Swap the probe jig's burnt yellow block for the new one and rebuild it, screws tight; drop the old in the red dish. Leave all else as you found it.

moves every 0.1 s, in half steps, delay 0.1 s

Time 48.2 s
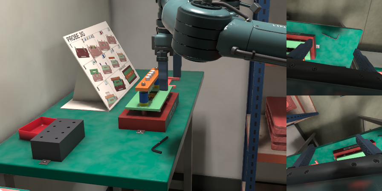C519 R566560530499600500465500406110e637490549 L516565463500600499464499407110e522521390

hold
B502503500
B506509502
B512518503
B517525505
B520529505
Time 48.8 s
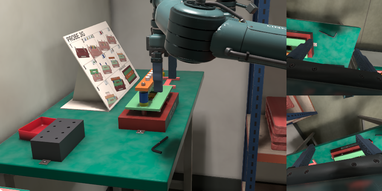C519 R560560526499600500465499406110e633490546 L511565459500600499465499406110e518521387

B520529505
B518525504
B513518504
B506509502
hold
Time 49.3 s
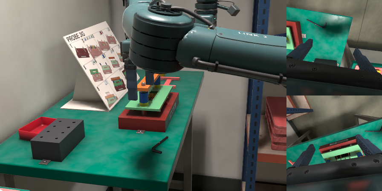C519 R545560516499600500467500406110e617490537 L496566448500600499466499406110e505521375

hold
hold
hold
hold
hold
R519510514500506500460
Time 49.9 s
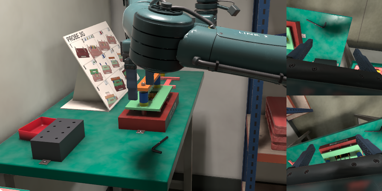C519 R546560516499600500467500406110e617490536 L497565448500600499466499406110e505521375

R542522529500514500460
R566532545500522500460
R576538552500526500460
R570536546500524498460
R560532541500520498460
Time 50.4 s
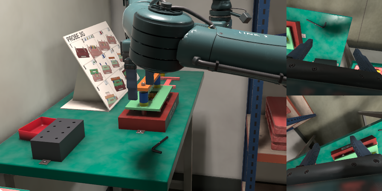C519 R560567526499600500451499413077e631500542 L497565448500600499466499406110e505521375

R553528538502518498460e559562507
R549526532502516498460e552542498
R542520527502512498500
R525512516500508498500
hold
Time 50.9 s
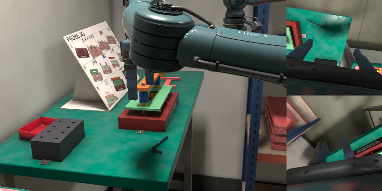C519 R572574534500600500440500420032e646513543 L497565448500600499466499406110e505521375

R502500502
hold
hold
Re502506502
Re503534510
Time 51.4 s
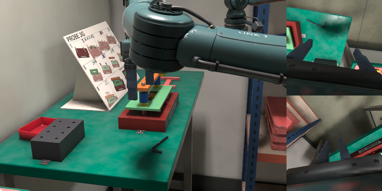C519 R573574535500600500439500421024e647512542 L497565448500600499466499406110e505521375

Re503552514
Re497550512
Re499546510
Re499540508
Re498532506
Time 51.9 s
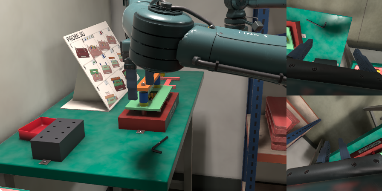C519 R573574535500600500439500421024e647525545 L497565448500600499466499406110e505521375

Re498522504
Re498520504
hold
Re496514504
R500500500500500500500
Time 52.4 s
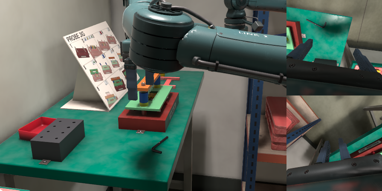C519 R573574535500600500439500421024e646529546 L497566448500600499466499406110e505521375

R498500500e498512502
Re498512500 Le498502500
hold
Re500506502
hold
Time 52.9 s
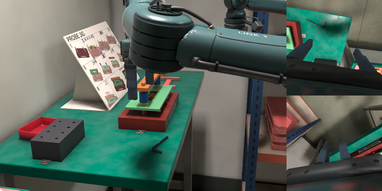C519 R573574535500600500439500421024e646532546 L497565448500600499466499406110e505521375

Re498510500 Le498500500
hold
hold
Re498510500 Le498500500
hold
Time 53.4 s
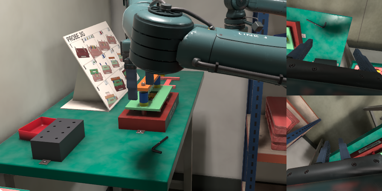C519 R573574535500600500439500421024e646533546 L497565448500600499466499406110e505522375

hold
hold
R500500498
hold
hold
R498484498500506500500 L521500488500518500460
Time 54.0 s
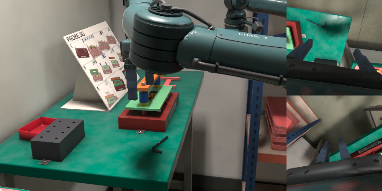C519 R573574535500600500439500421024e645535546 L497565448500600499466499406110e505522375

R497470492500512500500 L546500476500540500460
R489470469500518500500 L569500464502560500460
R481480441500524500500 L583500457502572500460
R471488414500532500500 L590502452500578500460
R465492396500536500500 L592500452500580500460
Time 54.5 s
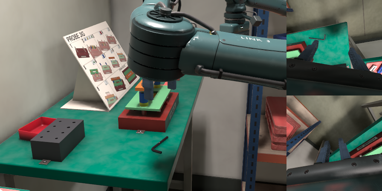C519 R570569528500600500429500429024e640534548 L510566441500600500432500427077e504523368

R462494385500538500500 L590500452500578498460
R460494383500540500500e382480508 L587500455500574498465
R460496383500540500500 L569500464500560500500
R462496385500540500500 L550500474500544500500
R463496387498538500500 L527502486498524498500
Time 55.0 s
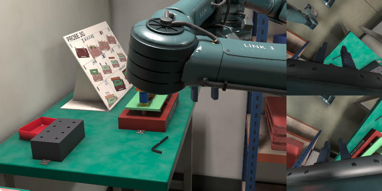C519 R561567498500600501410500457024e612530550 L533566429499600501401500486032e504525362

R465496396498536500500
R471498418498530500500 L500500500500500500500
R479498442498522500500
R489498469
hold
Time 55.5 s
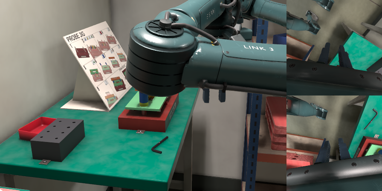C519 R553566473500600500401500485024e583524541 L536566427500600500400500496024e504525362

hold
hold
hold
B502497500
B505494501
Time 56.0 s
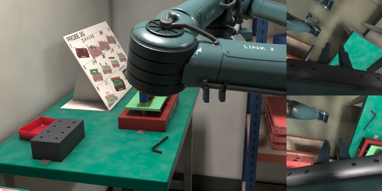C519 R552566472500600500401500486024e582524541 L536566427500600500400500496024e504525362

B509489502
B513485503
B517480504
B521477504
B524474504
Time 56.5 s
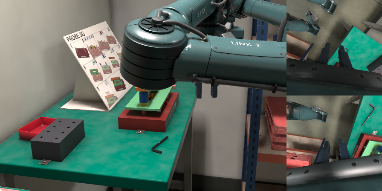C519 R548566481500600500401500485024e578524548 L533566436500600500400500495024e501525369

B526471505
B528468506
B530465506
B531464506
B533463507
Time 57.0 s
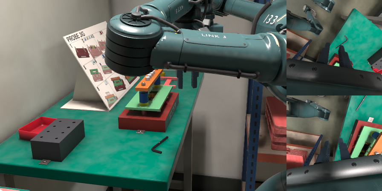C519 R539566501500600500401500483024e567524568 L524566456500600500400500493024e494525387

B534462507
L500500500 B533462507
B533463507
B532464506
B531465506
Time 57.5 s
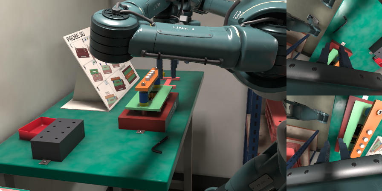C519 R526566524500600499402500480024e553524592 L513566478500600500400500490024e485525409

B529467506
B527469506
B524472505
B521476504
B518479503
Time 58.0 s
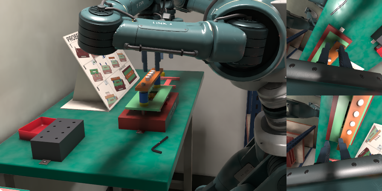C519 R516566543500600499402500478024e541524612 L503566497500600500401500488024e476525427

B515483503
B511488502
B507492502
hold
hold
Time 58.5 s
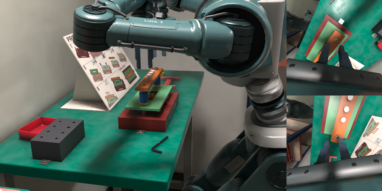C519 R511566551500600499403500477024e535524621 L499566505500600500401500488024e472525436

hold
hold
hold
R492516503500502500500 L496520500498502500500
R484532505500504502500 L492538499
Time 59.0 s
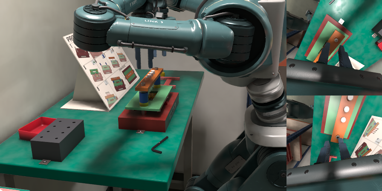C519 R511566551500600500403500478024e535524621 L499566505500600500401500488024e472525436

R484540505 L492544499498502500500
R492536505 L494542498498502500500
R498534502 L498538500
R500532500 L500534500
R500520500 L500520500
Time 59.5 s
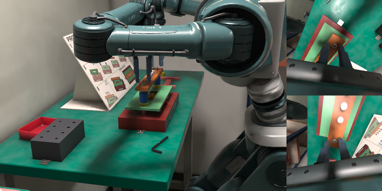C519 R508576552499600500402499479024e535529622 L497577505500600498401500489024e471531436

hold
R500500500 L500500500
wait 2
R500502498 L500500500
R498504498500502500476 L500502500500500500476
hold
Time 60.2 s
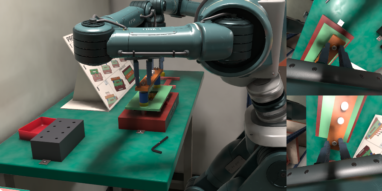C519 R508578552499600500402499479023e535531622 L497579505500600498401500489024e471533436

hold
R500500500
R500500500500492500500 L500500500500492500500
R500500500500450500500 L500500500500452500500
R500500500500406500500 L500500500500406500500
